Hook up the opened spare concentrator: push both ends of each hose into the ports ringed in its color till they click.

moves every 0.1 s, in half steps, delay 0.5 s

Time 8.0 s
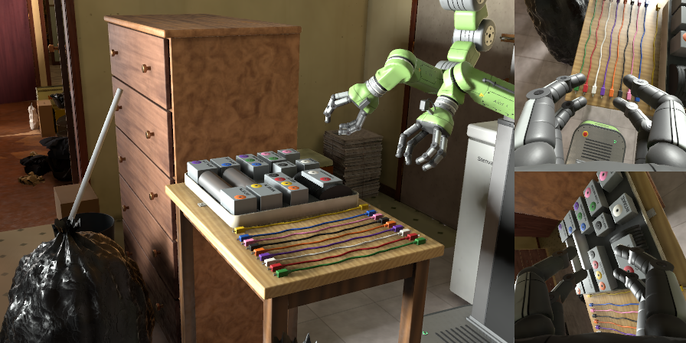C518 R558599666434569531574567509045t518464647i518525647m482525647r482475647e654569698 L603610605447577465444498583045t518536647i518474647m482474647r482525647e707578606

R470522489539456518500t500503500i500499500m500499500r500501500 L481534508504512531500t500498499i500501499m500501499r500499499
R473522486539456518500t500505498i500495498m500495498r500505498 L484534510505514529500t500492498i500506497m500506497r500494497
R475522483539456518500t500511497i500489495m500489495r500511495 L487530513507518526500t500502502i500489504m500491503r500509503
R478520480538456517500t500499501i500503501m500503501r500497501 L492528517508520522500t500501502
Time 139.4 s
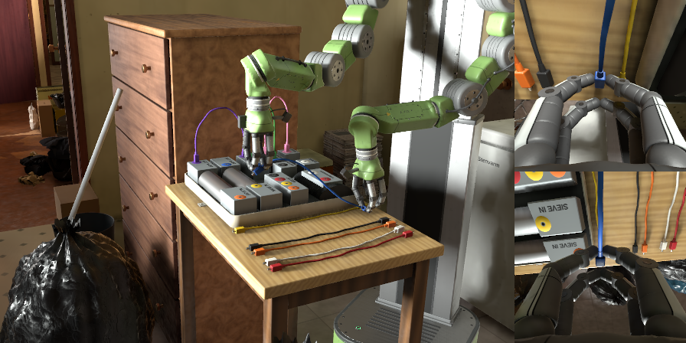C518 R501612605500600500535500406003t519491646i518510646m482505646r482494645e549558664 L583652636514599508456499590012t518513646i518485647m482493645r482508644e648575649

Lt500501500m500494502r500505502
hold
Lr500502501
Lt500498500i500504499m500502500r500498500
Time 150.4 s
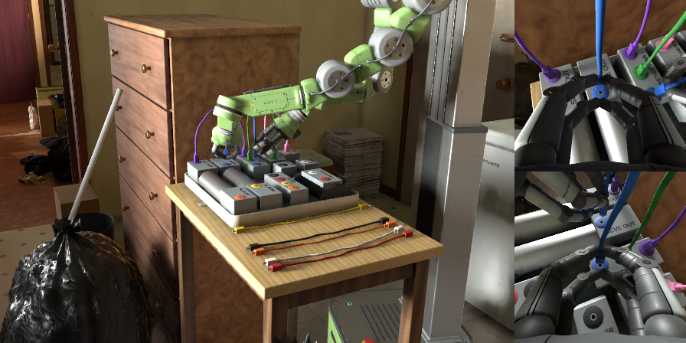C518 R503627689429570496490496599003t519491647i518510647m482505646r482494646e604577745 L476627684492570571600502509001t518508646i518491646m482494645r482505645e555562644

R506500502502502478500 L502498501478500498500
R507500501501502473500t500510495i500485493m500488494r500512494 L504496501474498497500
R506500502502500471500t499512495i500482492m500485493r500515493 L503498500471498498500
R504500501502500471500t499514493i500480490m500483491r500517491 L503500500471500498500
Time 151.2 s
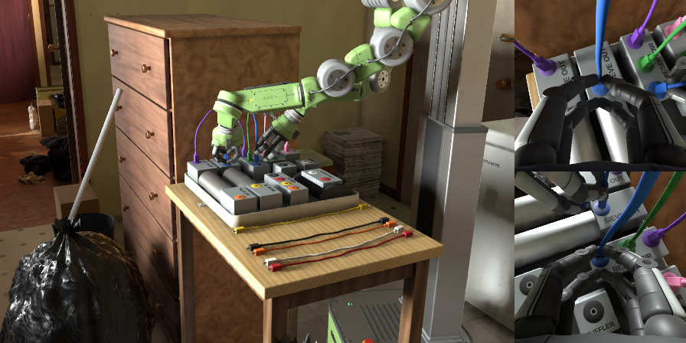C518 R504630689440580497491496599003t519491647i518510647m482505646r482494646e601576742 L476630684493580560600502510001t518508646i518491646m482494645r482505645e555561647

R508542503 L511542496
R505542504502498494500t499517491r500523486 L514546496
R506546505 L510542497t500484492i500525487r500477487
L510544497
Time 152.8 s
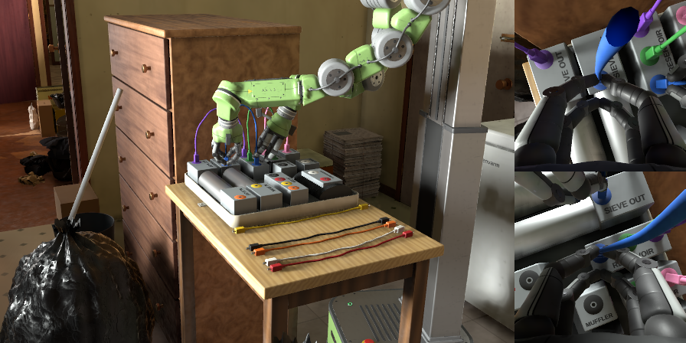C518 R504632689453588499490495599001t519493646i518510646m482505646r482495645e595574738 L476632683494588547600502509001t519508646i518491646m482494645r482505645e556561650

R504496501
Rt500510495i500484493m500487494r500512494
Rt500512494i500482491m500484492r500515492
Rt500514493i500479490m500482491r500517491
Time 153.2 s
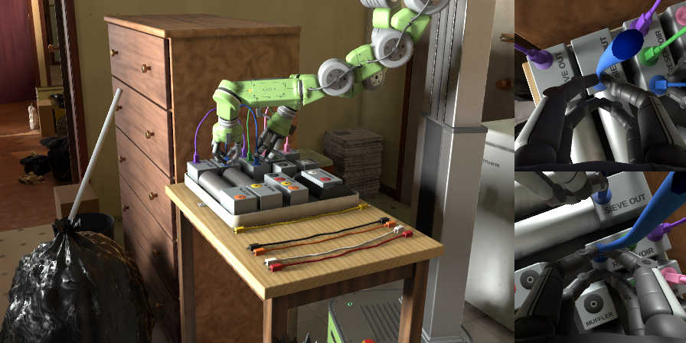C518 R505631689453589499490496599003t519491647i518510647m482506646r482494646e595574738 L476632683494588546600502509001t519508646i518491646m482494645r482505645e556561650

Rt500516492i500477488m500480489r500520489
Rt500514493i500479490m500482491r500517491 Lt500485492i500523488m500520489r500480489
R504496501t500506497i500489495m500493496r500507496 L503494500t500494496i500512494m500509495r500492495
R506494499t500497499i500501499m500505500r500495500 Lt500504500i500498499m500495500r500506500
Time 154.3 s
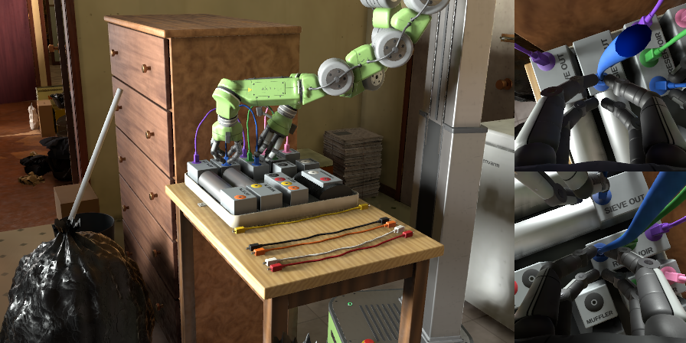C518 R505630689453588499490496599009t519488646i518513647m482511646r482489646e595573738 L476630683494588547600502509009t519513646i518488646m482489645r482511646e556561650

R536398483503472490500 L580482463479468494500
R513418513504464488500t500501500 L603496492476458491500
R497440533503462490500 L603504508475458490500
R495456529503468492500 L582502506477468490500
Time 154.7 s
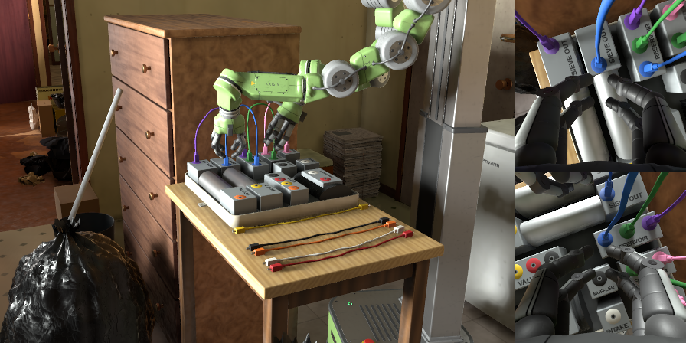C518 R514618687454588494487500599015t519485647i518516647m482515647r482486647e600572742 L479622673494590544599500512017t519517647i518483647m482484647r482516646e559562647

R496474518502480494500e489494494 L551500500483480492500
R498490506502492497500e491500495 L522502497
Re495500496 L505502497497498498500
L501502498
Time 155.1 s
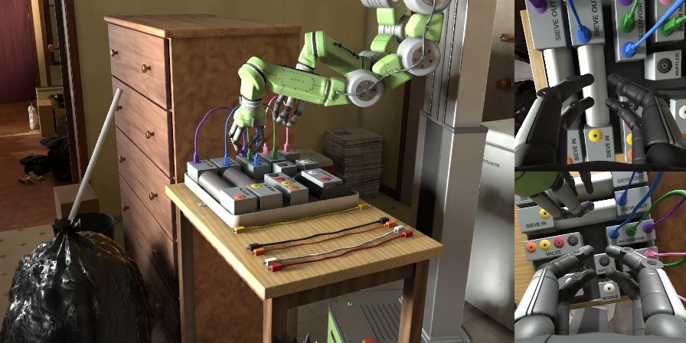C518 R520599686462591487467500594014t519485647i518515646m482515647r482485647e601566742 L495619667490595528594500535016t519516647i518484647m482484647r482516646e575569647

hold
hold
hold
R504500501 L505498504
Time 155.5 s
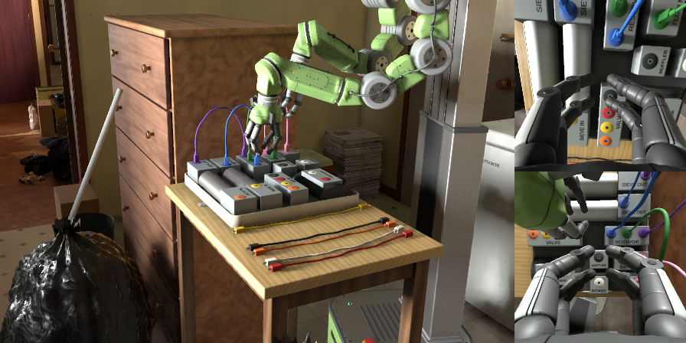C518 R519595689466593483456500590014t519486647i518515646m482515647r482485647e599564742 L504619667490598518589500546016t519516647i518484647m482484647r482516646e586571650

hold
hold
hold
B500501503
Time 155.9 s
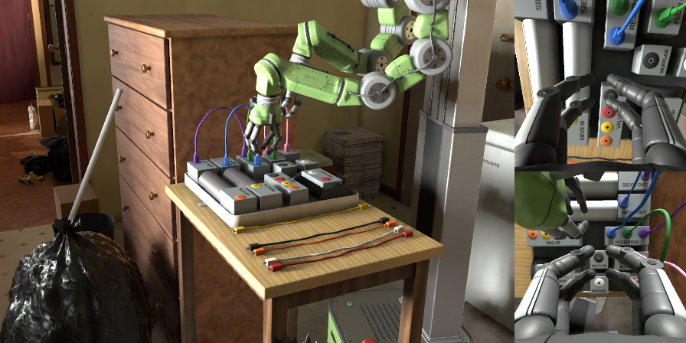C518 R519595689466593484456500590014t519486647i518515646m482515647r482485647e599564742 L504619666491598517589500546016t519516647i518484647m482484647r482516646e586571650

B500504511
B500507524
B500512537
B499515549
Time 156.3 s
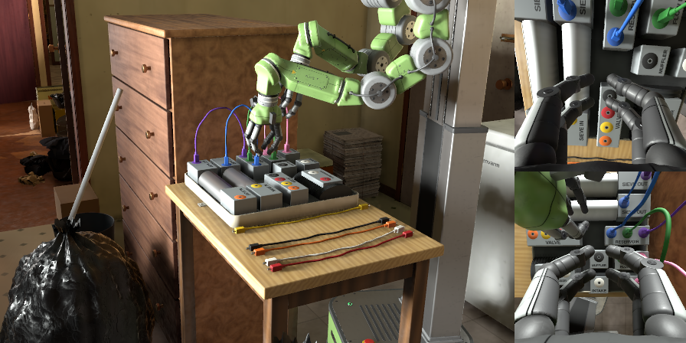C518 R520595689466593484456500590014t519486647i518515646m482515647r482485647e599564742 L504619667491598517589500546016t519516647i518484647m482484647r482516646e586571650

B499519558
R504498495 B499521567
B499524574
B498525579
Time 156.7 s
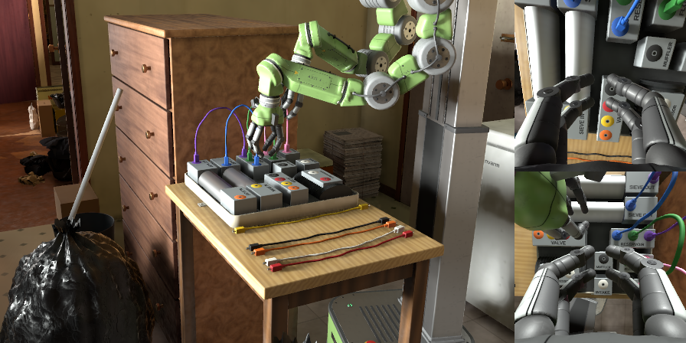C518 R520595683467593482452500588014t519486647i518515646m482515647r482485647e598564739 L506619660490598517587500550016t519516647i518484647m482484647r482516646e587571647

B498526581
L503498502 B498526582
B498525580
B498523576
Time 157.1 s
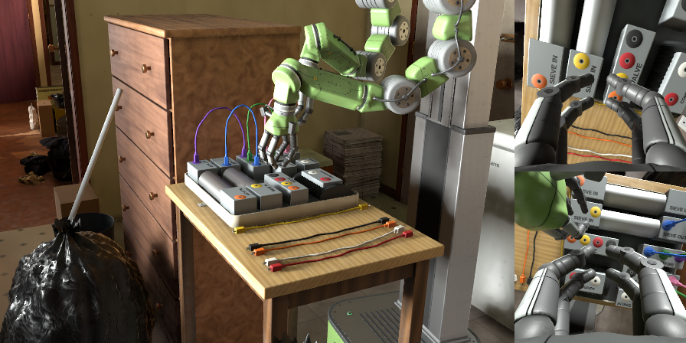C518 R526595656471593477438500578014t519486647i518515646m482515647r482485647e593564727 L516619631487598515577500564016t519516647i518484647m482484647r482516646e597571634

B498522569
B499519561
B499516551
B499512540
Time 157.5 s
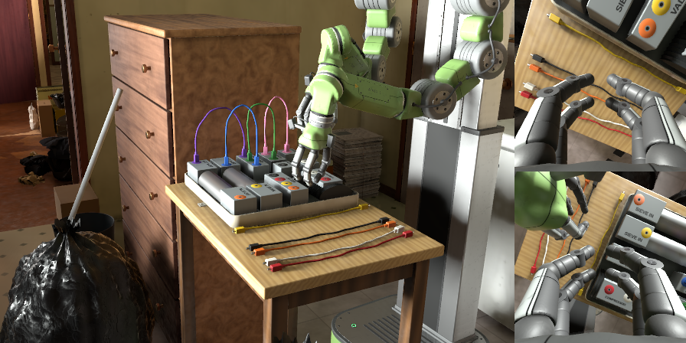C518 R541595623477593471421500562014t519486647i518515646m482515647r482485647e590564708 L537619596484598512560500580016t519516647i518484647m482484647r482516646e615571618

B500509527
B500505515
hold
hold
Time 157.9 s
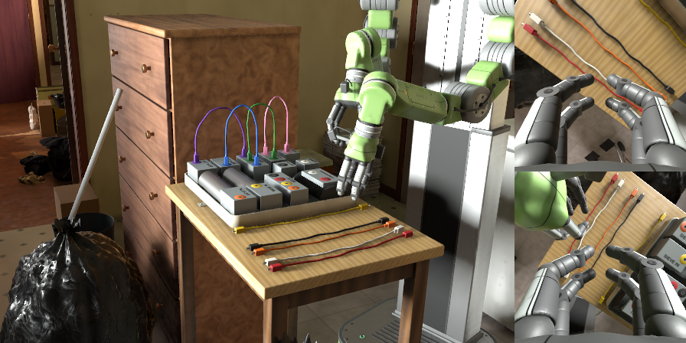C518 R559595599482593467411499546014t519486647i518515646m482515647r482485647e591564691 L560619572482598509543500590016t519516647i518484647m482484647r482516646e634571608

hold
hold
hold
hold
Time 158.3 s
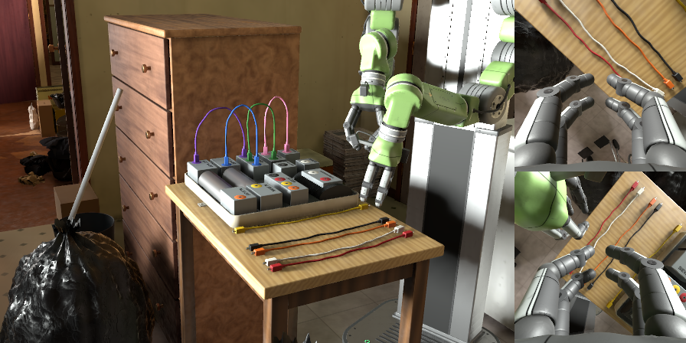C518 R567595591485593466408499539014t519486647i518515646m482515647r482485647e592564683 L569619564481598508537500593016t519516647i518484647m482484647r482516646e642571605

R482502504503490500500 L513502513498490493500
R460504509504476498500 L524508531494478485500
R435508518507462498500 L533516552493466474500
R423514523507452498500 L536524567492458468500
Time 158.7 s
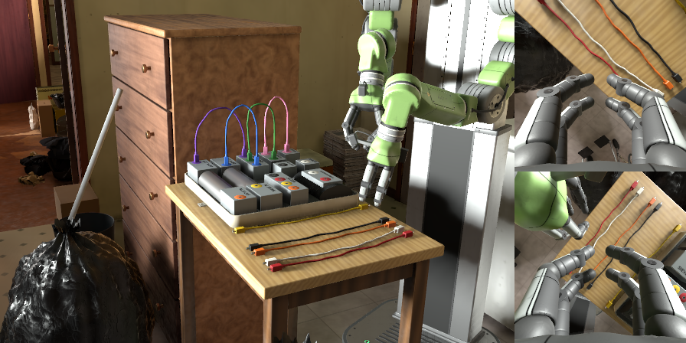C518 R566595592485593466408500540014t519486647i518515646m482515647r482485647e592564683 L569619565482598507537500593016t519516647i518484647m482484647r482516646e642571605

R419516528508446499500 L536530577494454465500
R424518529507442501500 L535536581498454468500
R426516526506440502500 L533540590502454468500
R427516521506442502500 L533546597505456471500
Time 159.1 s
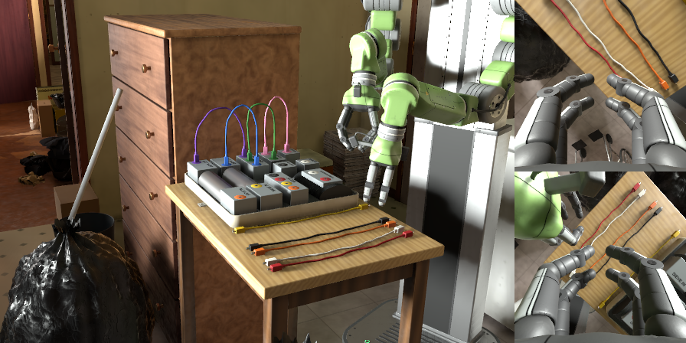C518 R561596592490594466404500529014t519486647i518515646m482515647r482485647e591564682 L572621569488599503528500596016t519516647i518484647m482484647r482516646e643571607

R427512511506444502500 L535546604507458472500
R428508501505446504500 L537546608507460472500
R428504491505450504500 L537546608511464470500e486494512
R433502485505458504500 L535548601514470470500e474492507
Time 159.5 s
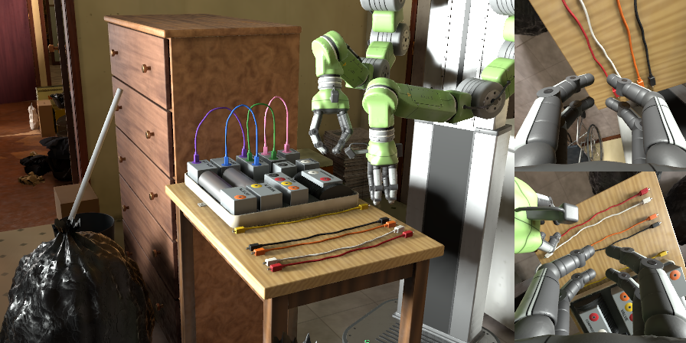C518 R545599598503595470400500491014t519486647i518515646m482515647r482485647e586564678 L580627584511599500496501600016t519516647i518484647m482484647r482516646e644569613

R454498487503474502500e456492465 L522542566514480470500e453486498
R479498494500488503500e480498484 L509534530513490474500e441488491
Re495502496 L501520508510496485500e455496490
Le482498494
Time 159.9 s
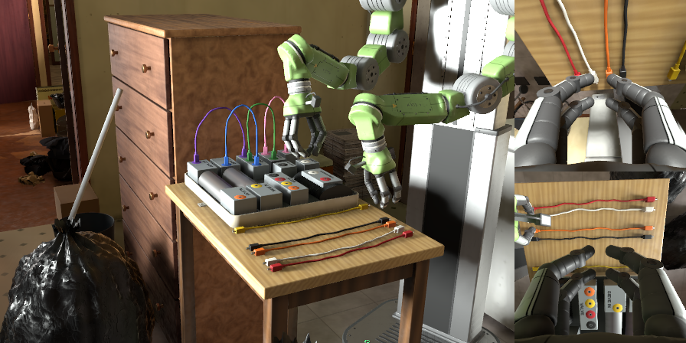C518 R530602599513596477412500453014t519486647i518515646m482515647r482485647e575561670 L587637606530595509468501595016t519516647i518484647m482484647r482516646e643567616

R506496502
hold
hold
hold
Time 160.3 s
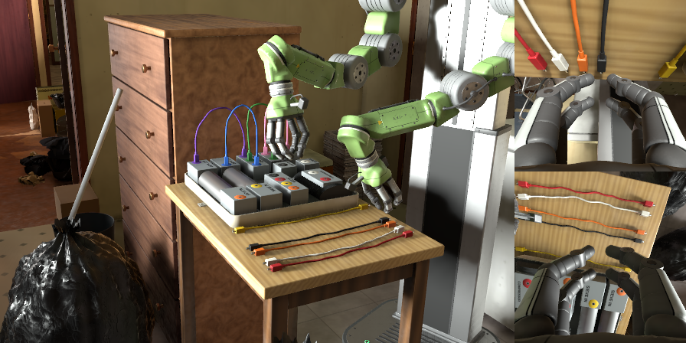C518 R521602597515597481421500439014t519486647i518515646m482515647r482485647e566559662 L591645618547586521457501590016t519516647i518484647m482484647r482516646e635565617

R500500497 L500500497
R500500497 L499500494
hold
R503498500
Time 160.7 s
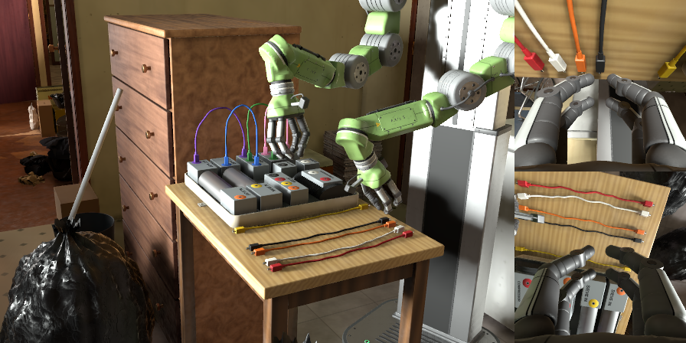C518 R522602598515597481421500439014t519486647i518515646m482515647r482485647e566559663 L591645618547585522457500590016t519516647i518484647m482484647r482516646e633564616

hold
hold
L502506501502500494500
L500516503506500489500
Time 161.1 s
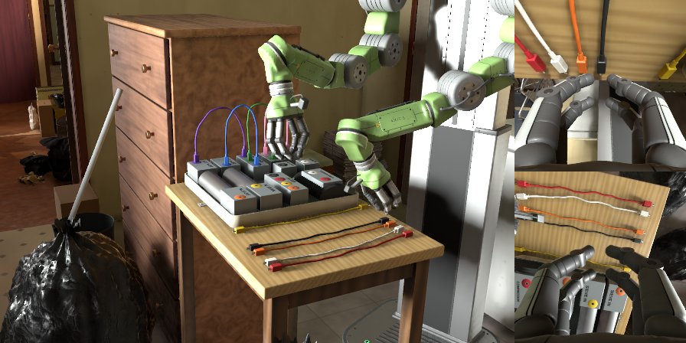C518 R521602597515597481421500439014t519486647i518515646m482515647r482485647e566559662 L591645617547585523457500590016t519516647i518484647m482484647r482516646e633564616

L499522504506502489500
L499522504505502491500
L499520507
L498518509501500498500
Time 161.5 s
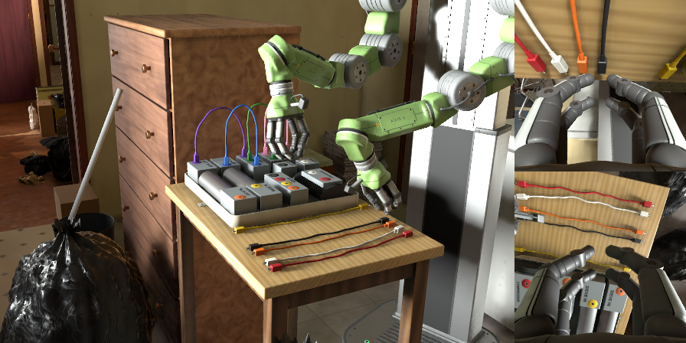C518 R521602597515597481421500439014t519486647i518515646m482515647r482485647e566559662 L591645617547585523457500590016t519516647i518484647m482484647r482516646e633564616

L500516510
L499512507
hold
Li500499500
